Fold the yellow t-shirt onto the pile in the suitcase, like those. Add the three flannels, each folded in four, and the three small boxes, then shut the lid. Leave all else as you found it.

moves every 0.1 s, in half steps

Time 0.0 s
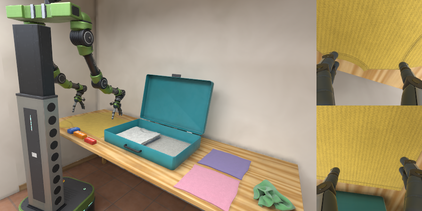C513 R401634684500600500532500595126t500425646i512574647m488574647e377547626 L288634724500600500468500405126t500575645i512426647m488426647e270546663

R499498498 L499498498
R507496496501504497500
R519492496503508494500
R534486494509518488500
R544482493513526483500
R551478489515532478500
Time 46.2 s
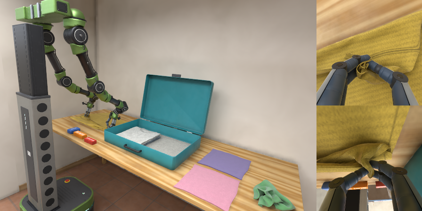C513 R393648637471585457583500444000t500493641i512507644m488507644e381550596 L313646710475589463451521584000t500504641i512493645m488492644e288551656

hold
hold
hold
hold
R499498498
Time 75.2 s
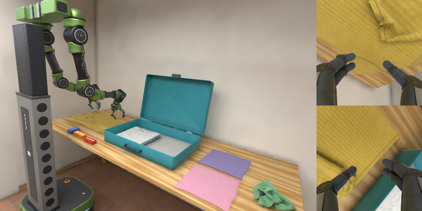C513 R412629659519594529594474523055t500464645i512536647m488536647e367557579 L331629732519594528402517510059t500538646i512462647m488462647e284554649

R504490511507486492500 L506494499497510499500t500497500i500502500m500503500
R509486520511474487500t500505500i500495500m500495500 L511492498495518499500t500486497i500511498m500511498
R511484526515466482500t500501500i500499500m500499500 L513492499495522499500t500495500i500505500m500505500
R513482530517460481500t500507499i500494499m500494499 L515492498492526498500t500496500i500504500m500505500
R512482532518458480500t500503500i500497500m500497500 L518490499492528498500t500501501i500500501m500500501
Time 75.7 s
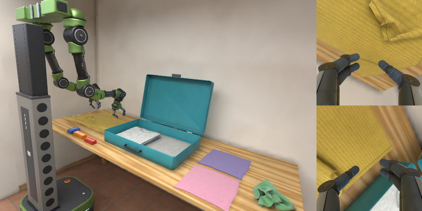C513 R415626664522589540585462538041t500471645i512529646m488529646e367557579 L334628731523595522404519522040t500528645i512471646m488472646e284554650

R512480532517456478500t500507499i500495499m500495499 L519490501492530498500t500488497i500509498m500509498
R510480533517454478500t500499500i500500501m500500501 L519490501492530498500t500499500i500503500m500502500
R509478532515454478500i500501500 L518490503495530499500t500494499i500505499m500506499
R506478531515454478500m500501500 L516488504495530499500t500505502i500498501m500498501
R504478530512454477500 L516488504495530499500
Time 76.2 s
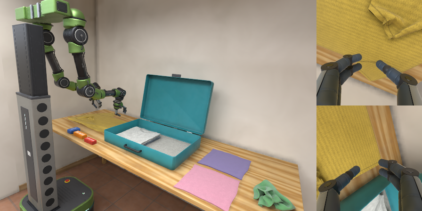C513 R417622671519581556563446556040t500471645i512528646m488528647e367557580 L338626732528595512411521540032t500525645i512475646m488476646e285553651

R503478529512454477500 L515488505495530499500t500504501m500497501
R502478527510454478500 L514488504496530500500
R501480525510454478500 L512488505496530500500
R499480522508454479500 L512488505496528500500
R496482521507452477500 L511488507496528500500
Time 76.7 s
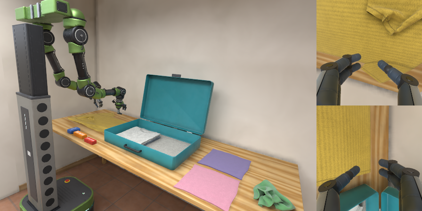C513 R417619676512574566534435568040t500471645i512528646m488528646e368556580 L341624733529596503420523556036t500527646i512474646m488474647e286553654

R495482519506452478500 L511488507497528499500
R494482517505452476500 L510488508498530501500
R495482515503452477500 L510486508498530501500
R494484513503454477500 L510486508498530501500
R494486510501454478500 L508486509499530503500
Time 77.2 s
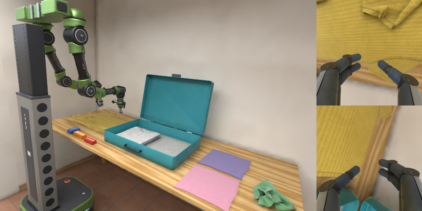C513 R416615680500572570501430572040t500471645i512528646m488528646e368556582 L343622735528596495433523571036t500527646i512474646m488474647e287552656

R493486508501454478500 L506486510501530502500
R494486506500452477500 L506486510501528502500
R495488503499452478500 L504486511501528502500
R494488501499452478500 L504486511501528502500
R496490500496452477500 L504484514502528503500
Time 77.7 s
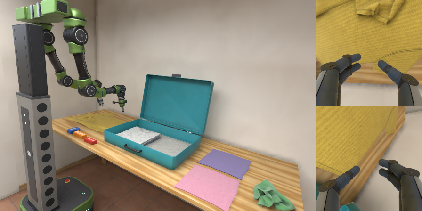C513 R415613681488573568468433567040t500471645i512528646m488528646e368556583 L344619737525596490448522582036t500527646i512474646m488474647e288551658

R496490498496454477500 L504484514502528503500
R498492497494454478500 L502484515502528503500
R499492494493454476500 L502486515504528502500
R500492493491454477500 L500486516505528504500
R502492492490454476500 L501484518505528504500
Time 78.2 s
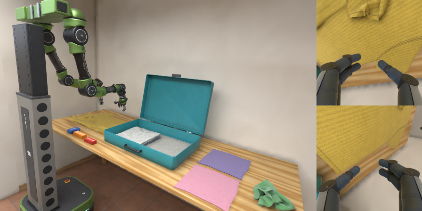C513 R414612680480578559438443555040t500471645i512528646m488528646e369556584 L345617740520597488464519591036t500527646i512474646m488474647e289549661

R503492489490454476500 L501484518505528504500
R505494488489454477500 L501484518505528504500
R506494487489454477500 L499484519505528504500
R508494486487456478500 L498484520507528505500
R509494483486456476500 L499482522507526505500
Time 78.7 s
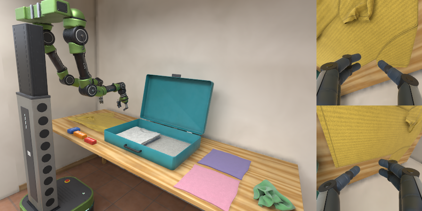C513 R415611678476586545416458536040t500471645i512528646m488528646e369556585 L345614744515598488482515597036t500527646i512474646m488474647e290548663

R513492483486456476500 L499482522507526505500
R515492482483456475500 L500482523507526505500
R517490481483458475500 L498482524507526505500
R518490480481458476500 L498482524508526507500
R521488481481458476500 L496482525508526507500
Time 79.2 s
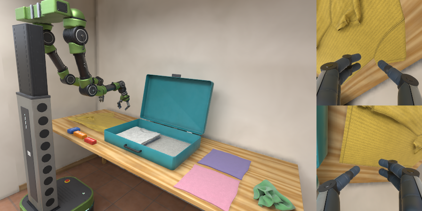C513 R419610674480594528404476512040t500471645i512528646m488528646e369555586 L345611749509599490499510600036t500527646i512474646m488474647e291547665

R523488480480458474500 L496482525508526507500
R526486480479458475500 L497480527510526506500
R526484480478460474500 L497480527511526507500
R527482482478460474500 L497480527511524507500
R527484482478462474500 L496482525511524507500
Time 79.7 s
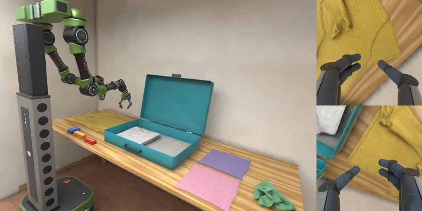C513 R424607670491599510401493487040t500471645i512528646m488528646e369555587 L344607755503600496516504599036t500527646i512474646m488474647e292546667

R525484483481466479500 L497484523508520507500
R521486485483474482500 L498486520507516505500
R515490489489484490500 L498488513
hold
hold
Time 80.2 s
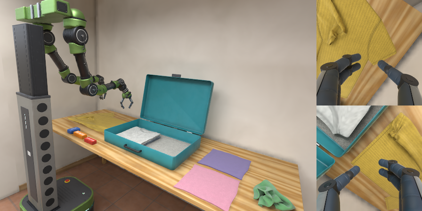C513 R428606668500600500404500473040t500471645i512528646m488528646e369555587 L344605758500600500524500597036t500527646i512474646m488474647e293545669

hold
L499498498
hold
B501500500
B507501500
B517503500
B529505500
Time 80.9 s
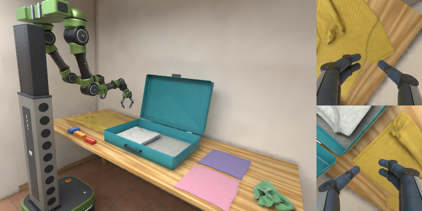C513 R429605671500600501404500473040t500471645i512528646m488528646e371555590 L346605762500600500524500597036t500527646i512474646m488474647e294545672

B539507500
B544508500
B544508500
B539507500
R494494490 B531505500
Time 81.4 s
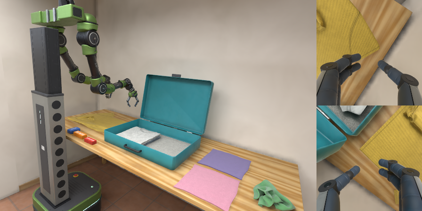C513 R439606694499600499404499473040t500471645i512528646m488528646e380555610 L355606784500600499524501597036t500527646i512474646m488474647e303545692

B519503500
hold
hold
hold
hold
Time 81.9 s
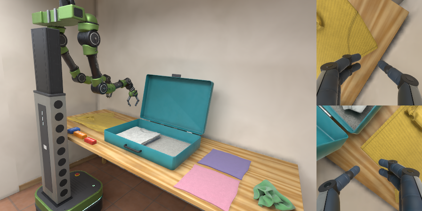C513 R439605694500600500404500473040t500471645i512528646m488528646e381555614 L356605784500600500524500597036t500527646i512474646m488474647e304545695

hold
hold
hold
hold
hold
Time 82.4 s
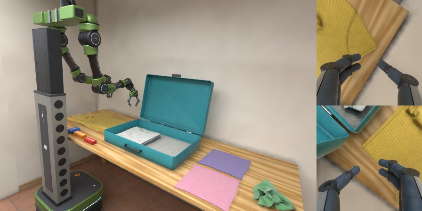C513 R440606695500600500404500473040t500471645i512528646m488528646e381555614 L356606786500600500524500597036t500527646i512474646m488474647e305545696

hold
hold
hold
hold
hold
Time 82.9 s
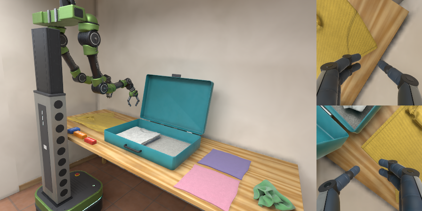C513 R440606695500600500404500473040t500471645i512528646m488528646e381555614 L356606786500600500524500597036t500527646i512474646m488474647e305545696

R498504497 L498502497
R498514497e501516502 L498514497e502514503
R498530497e502532503 L498530497e502530503
R499548498e502548503 L499548498e502546503
R500562500e502554503 L500562500e503552505
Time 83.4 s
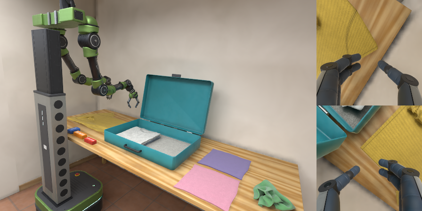C513 R440611695500600500404500473040t500471645i512528646m488528646e381559614 L356611785500600500524500597036t500527646i512474646m488474647e305549696

R500566500e502556503 L500566500e502554503
R499564498e501556502 L499564498e502554503
R498558497e501556502 L498558497e501554502
R498554497e501556502 L498554497e501554502
R499554498e502556503 L498552497e502554503
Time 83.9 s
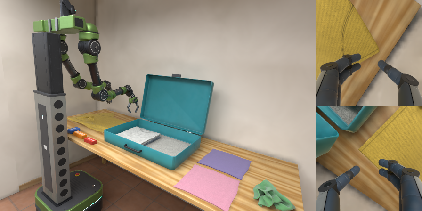C513 R440623695500600500404500473040t500471645i512528646m488528646e381570614 L356623785500600500524500597036t500527646i512474646m488474647e305560696

R499554498e502556503 L499554498e502554503
R500556500e502556503 L499556498e502554503
R499556498e502556503 L499556498e502554503
R499554498e502556503 L499554498e502554503
R499546498e502556503 L499546498e502554503
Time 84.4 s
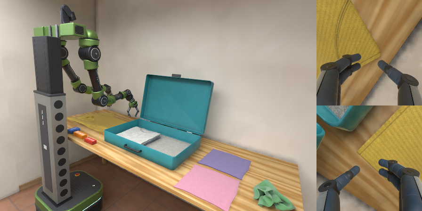C513 R440634695500600500404500473040t500471645i512528646m488528646e381581614 L356634786500600500524500597036t500527646i512474646m488474647e305571696

R499536498e502552503 L499536498e501550502
hold
hold
hold
hold
R499502498 L499500498
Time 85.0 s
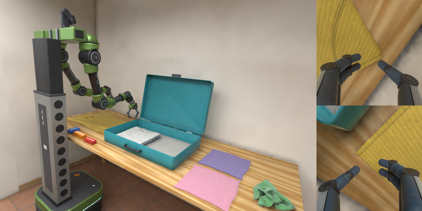C513 R440638695500600500404500473040t500471645i512528646m488528646e381587614 L356638785500600500524500597036t500527646i512474646m488474647e305578696

R503512498 L504510502
R506522499 L510522508498500501500
R509532499499500503500 L514532513
R510536501 L517536513
R510538501499500503500 L517536513498500501500
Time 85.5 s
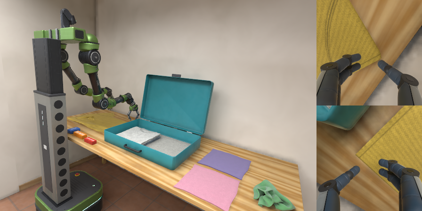C513 R441643695499600500404499473040t500471645i512528646m488528646e382587615 L359643788500600499524501597036t500527646i512474646m488474647e307575699

R511536498499500503500 L517536513
R511536498 L515536514497500499500
R511536498499500503500 L514536513497502499500
R509534499 L513534511
R506532499 L510532508
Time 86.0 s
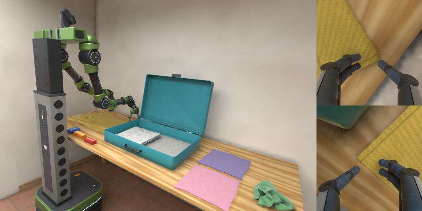C513 R444650695497600499404497473040t500471645i512528646m488528646e384587617 L362650790499600497525503597036t500527646i512474646m488474647e311570705

R503530498 L506528503500500500500
R501526497 L502524499
R499520498 L498520497
R499516498 L499516498
R499514498 L499512498
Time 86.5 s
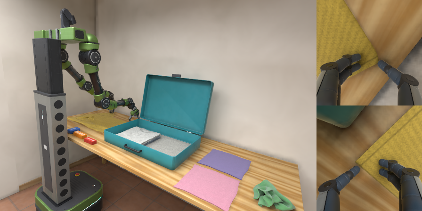C513 R444655695497600499404497473040t500471645i512528646m488528646e384586617 L362655791499600497525503597036t500527645i512474646m488474647e314566708

R500512500 L499510498
L498508497
R497508499t500499501
Rm500500501 L498508497
Ri500499501
hold
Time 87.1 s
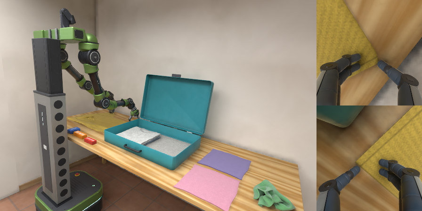C513 R444655695497600499404497473040t500471645i512528647m488528647e385586618 L362655791500600497525503597036t500526645i512474646m488474647e315565710

hold
R495508499t500502500i500497500m500497500 L498508492t500499501i500503501m500502500
R492508498t500505499i500496499m500496499 L496508489t500493498i500505499m500506498
R488510495t500515496i500488497m500488497 L496508486t500482494i500514496m500515496
R485508495t500519494i500486496m500486496 L495508484t500472487i500522492m500522492
R484506493t500526489i500479493m500480493 L495504484t500474487i500522492m500522492
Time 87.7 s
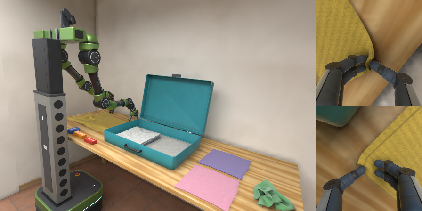C513 R442656695497600499404497473012t500487641i512516643m488516643e384586617 L362656790499600497525503597000t500505637i512490641m488490641e314566708

R487504494t500523489i500480493m500480493 L494502485t500484493i500516495m500516495
R487502494t500515493i500485495m500485495 L495498487t500491498i500510498m500510498
R487500494t500508498i500490498m500490498 L495498484
R487500494t500507498i500491498 L495500484t500491497i500510497m500510497
R490500494t500510496i500489496m500489496 L496502486i500511496
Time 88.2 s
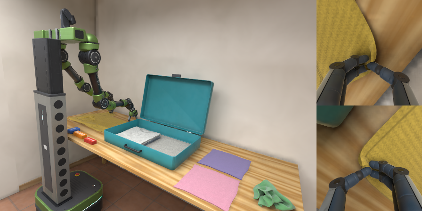C513 R440656694497600499404497473000t500496639i512508643m488507642e383587616 L362656787499600497525503597000t500504639i512491643m488492643e312570705

R491502496i500489496m500489496 L497502490
R494502497t500510497i500490497m500491497 Lt500491496i500510496
Rt500508497i500491497m500492497 Lt500492498i500509497m500509497
Rt500507498i500492498m500493498 L497504495t500493498i500508497m500508497
Rt500505499i500494498m500495498
Rt500509496i500491496m500491496 L497504495t500489495i500512495m500511495
R496504498m500491496 Lm500512495
R496502498t500517491i500484493m500485493 L497502495t500483491i500517492m500517492
Rt500519489i500483491m500483492 Lt500482489i500518491m500518491
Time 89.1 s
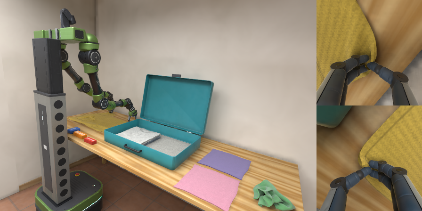C513 R439656694497600499404497473000t500496640i512507644m488506644e382587615 L361656787499600497525503597000t500504640i512491644m488493644e312570704

Ri500482491m500483491 Lt500481489i500519491
Rt500519488m500483491 Lm500518491
hold
Rm500483491
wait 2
R498500497 L496498493
R497496495500498500500 L493492488
R495492491502498499500 L488484484502500499500
R494488490502496496500 L486476480503500498500
